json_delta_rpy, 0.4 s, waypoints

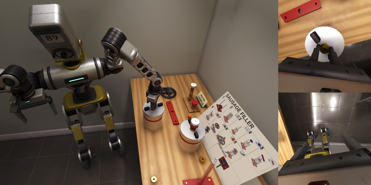R 296 -171 362, 0 0 -100, 0 -100 0, 110. L 278 381 174, 0 0 -100, 69 -72 0, 29. Base. Camera 864 66 891, -69 26 -67, 37 93 -1

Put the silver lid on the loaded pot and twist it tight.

{"right": {"position": {"x": -0.1, "y": -0.1, "z": 0.0}}, "left": {"position": {"x": 0.3, "y": -0.5, "z": -4.0}, "rotation": {"roll": 0.0, "pitch": 0.1, "yaw": -16.4}, "grip": 0.15}}
